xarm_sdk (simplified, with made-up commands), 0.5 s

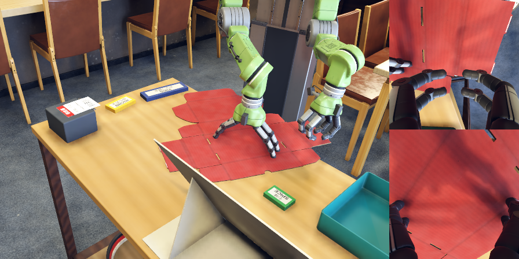R 456 110 0, 1 0 -100, -5 100 0, 126, tips 18 -95 132, 18 97 132, -18 97 132, -18 -96 133. L 339 288 35, 15 -10 -98, -81 55 -18, 26, tips 19 21 131, 18 -21 130, -18 -21 130, -18 21 131. Base. Camera 1336 440 672, -72 -42 -56, -53 85 4
right.set_servo_cartesian([456.0, 110.0, 0.2, -179.9, 0.7, -177.1])
right.set_gripper_position(850)
right.move_thumb(18.0, -94.9, 132.1)
right.move_index(18.4, 97.3, 131.8)
right.move_middle(-18.4, 97.0, 132.1)
right.move_ring(-18.4, -95.6, 132.7)
left.set_servo_cartesian([339.1, 287.5, 34.8, -169.5, 0.3, -124.0])
left.set_gripper_position(175)
left.move_thumb(18.8, 21.0, 130.7)
left.move_index(18.4, -20.9, 130.2)
left.move_middle(-18.4, -20.8, 130.4)
left.move_ring(-18.4, 21.1, 130.6)
base.move(0.0, 0.0, 0.0)

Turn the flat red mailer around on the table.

right.set_servo_cartesian([473.6, 88.6, -7.8, -179.7, 0.2, -191.4])
right.move_thumb(18.2, -93.8, 132.9)
right.move_index(18.4, 92.3, 134.8)
right.move_middle(-18.4, 92.3, 135.1)
right.move_ring(-18.4, -92.8, 134.6)
left.set_servo_cartesian([363.9, 277.2, 43.5, -169.2, 1.2, -140.0])
left.move_thumb(18.9, 21.0, 130.8)
left.move_index(18.4, -21.2, 130.3)
left.move_middle(-18.4, -21.1, 130.5)
left.move_ring(-18.4, 20.8, 130.7)
